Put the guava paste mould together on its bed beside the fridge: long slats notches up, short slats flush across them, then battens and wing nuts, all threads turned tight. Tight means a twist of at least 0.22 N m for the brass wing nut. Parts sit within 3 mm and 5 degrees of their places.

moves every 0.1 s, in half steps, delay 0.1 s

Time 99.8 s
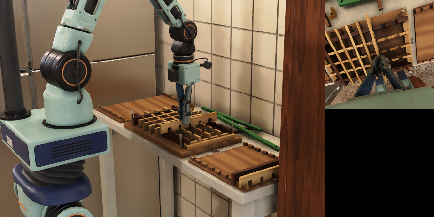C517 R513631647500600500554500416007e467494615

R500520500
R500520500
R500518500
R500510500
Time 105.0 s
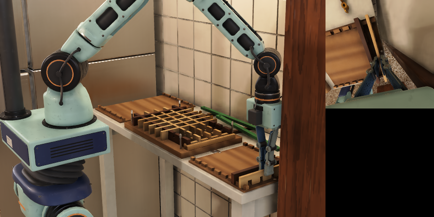C517 R564639566501600499554498416007e498512583

R503498497
R503480497
R500458498
R493432511
R481422531
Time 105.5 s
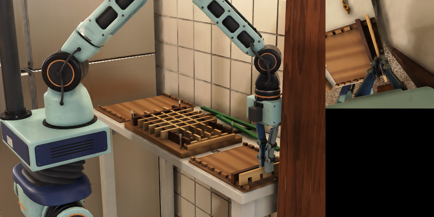C517 R563633566500600500554500416007e495508584

R464432558
R452448575
R446470586
R445490590
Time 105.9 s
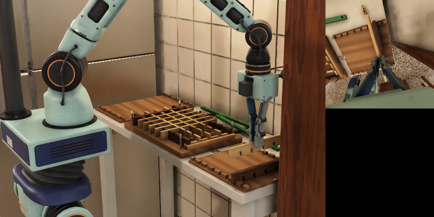C517 R555620579500600501553501415007e483498590

R444500592
R441500595
R442498593500500500500
R440500591
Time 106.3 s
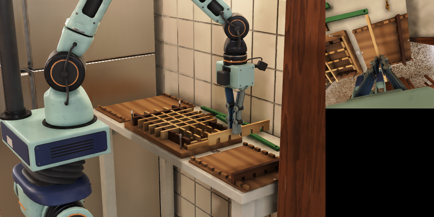C517 R542619602500600500553500415007e474493597

R440500591
R442500592
R444500594
R442502593
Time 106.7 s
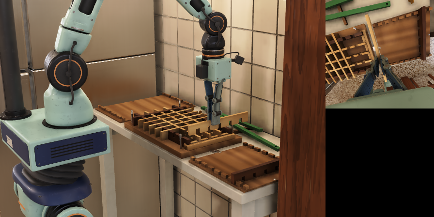C517 R531619619500600500553500415007e466491602

R443504590
R446510584
R465524554
R486534524
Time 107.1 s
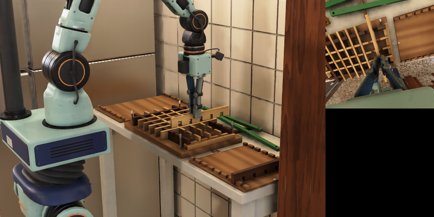C517 R518622638500600500553500415007e463490608

R499524504
hold
hold
hold
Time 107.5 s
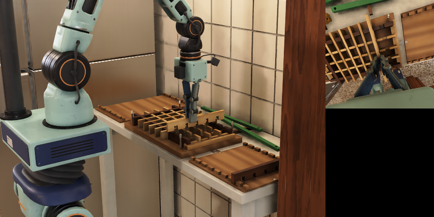C517 R518625639500600501553501415007e465491609

R500508502498498500500
R497516503
R500520502
R500518500
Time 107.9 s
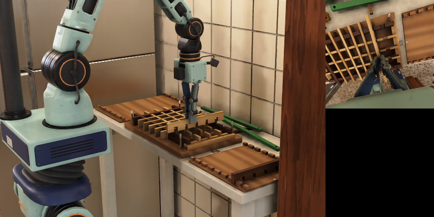C517 R518627639500600499554500416007e467492610

R500518500
R500520500
R500520500
R500518500
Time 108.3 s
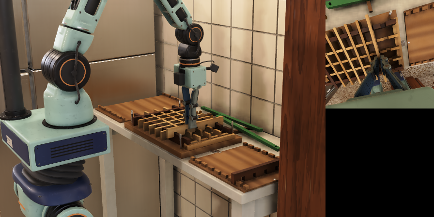C517 R518632639500600500554500416007e469494612

R500518500e509508514
R500518500
R500512500
hold
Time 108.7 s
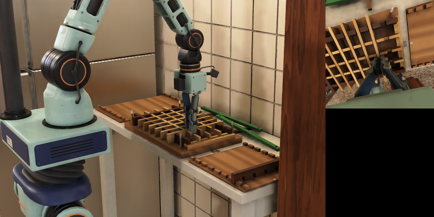C517 R518635639500600500554500416007e471495614

hold
R500506500500500500513
hold
R500502500
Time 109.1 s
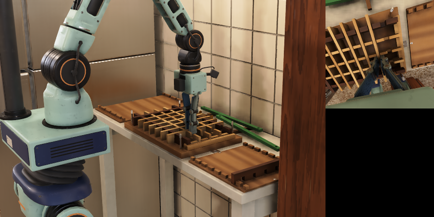C517 R518636639500600500554500416015e472495614

hold
R500488500
R500472498
R510456482
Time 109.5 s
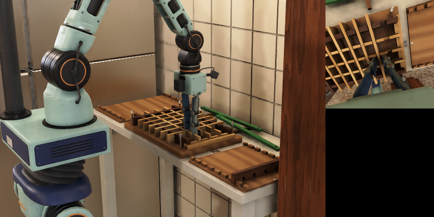C517 R518633639500600500554500416020e470494613

R529450455
R544458434
R551472421
R554486418
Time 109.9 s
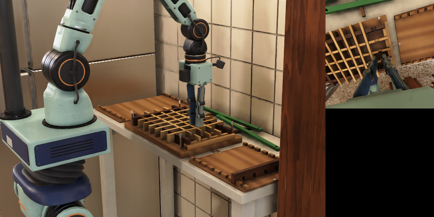C517 R526624626500600500554500416020e468492605

R554494414
R554498414
R555500412
R554502414
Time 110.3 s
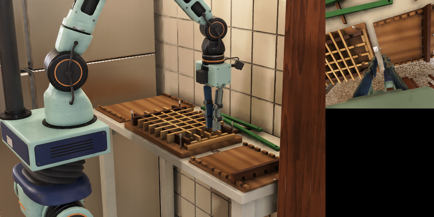C517 R536623610499600500554501416020e474494600

R554500414
R554500414
R554504414
R554514416
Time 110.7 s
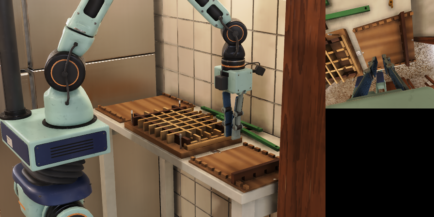C517 R550624589499600500554501416020e482498593

R551526419
R545536430
R535538446
R522528466
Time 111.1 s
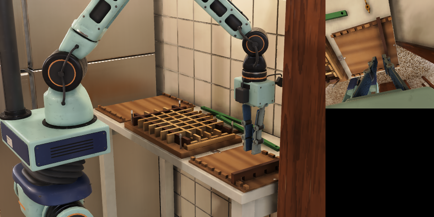C517 R559631574499600500554501416020e492505587

hold
hold
hold
hold
